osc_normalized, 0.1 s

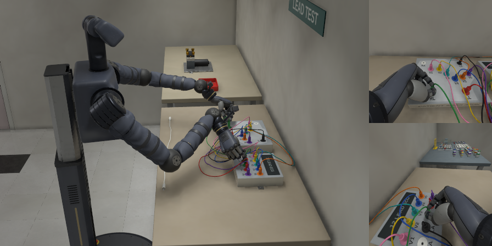R 620 -145 90, 61 -16 -77, -26 -97 0, 0, tips 15 37 124, 17 55 125, 6 44 74, -10 41 66, -22 39 59. L 661 232 90, 5 -63 -78, -100 -9 0, 0, tips 15 -37 124, 16 -55 125, 6 -43 74, -10 -40 66, -21 -39 59. Base. Camera 86 -1652 1008, 16 89 -43, 98 -19 -2

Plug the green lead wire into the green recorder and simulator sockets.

[-0.001, -0.005, -0.007, 0.000, 0.000, 0.000, 1.00, 0.002, 0.042, -0.016, 0.008, -0.041, -0.016, 0.000, 0.006, -0.008, 0.006, 0.000, -0.008, 0.000, 0.001, -0.007, 0.002, 0.001, -0.008, 0.000, 0.000, 0.000, 1.00, 0.008, -0.028, -0.015, 0.008, 0.034, -0.013, 0.005, 0.000, -0.010, 0.005, 0.000, -0.009, -0.001, 0.000, -0.015, 0.000, 0.000, 0.000]
